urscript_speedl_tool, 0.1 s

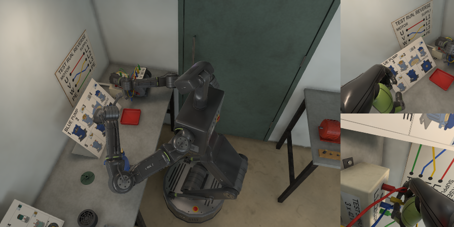R -421 1286 1311, -2 46 89, -100 -5 0, 1, tips 18 36 106, 18 59 108, 7 46 63, -11 43 55, -22 42 51. L -352 1053 770, 11 96 24, 91 0 -42, 11, tips 18 -29 106, 18 -65 108, 6 -44 74, -10 -40 66, -21 -39 59. Base. Camera 2220, -2 80 61, 100 3 0

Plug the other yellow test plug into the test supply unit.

speedl(in_tool([0.026, -0.001, 0.014, 0.00, 0.00, 0.00]), a=5) # right
rq_move(255) # right
set_thumb([0.000, 0.000, 0.000]) # right
set_index([0.000, 0.000, 0.000]) # right
set_middle([0.000, 0.000, 0.000]) # right
set_ring([0.000, 0.000, 0.000]) # right
set_little([0.000, 0.000, 0.000]) # right
speedl(in_tool([0.000, 0.000, 0.000, 0.00, 0.00, 0.00]), a=5) # left
rq_move(225) # left
set_thumb([0.000, 0.000, 0.000]) # left
set_index([0.000, 0.000, 0.000]) # left
set_middle([0.000, 0.000, 0.000]) # left
set_ring([0.000, 0.000, 0.000]) # left
set_little([0.000, 0.000, 0.000]) # left
set_base([0.000, 0.000, 0.00])
